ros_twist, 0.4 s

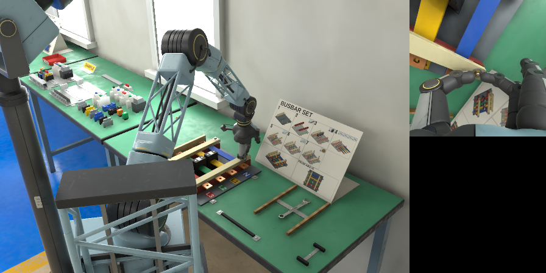R 673 -435 71, 19 -9 -98, 87 -45 21, 10, tips 0 -17 157, 30 99 175, 0 16 161, -30 99 175. Base. Camera -882 -93 1066, 86 -9 -49, -13 -99 -4

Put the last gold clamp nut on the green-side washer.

twist: {linear: {x: 0.000, y: 0.004, z: 0.022}, angular: {x: 0.00, y: 0.00, z: 0.00}}
gripper: {position: 0.013}
thumb: {thumb_x: 0.000, thumb_y: -0.002, thumb_z: 0.000}
index: {index_x: 0.000, index_y: 0.055, index_z: -0.038}
middle: {middle_x: 0.000, middle_y: 0.000, middle_z: 0.000}
ring: {ring_x: 0.000, ring_y: 0.055, ring_z: -0.037}
cmd_vel: {linear: {x: 0.000, y: 0.000}, angular: {z: 0.000}}
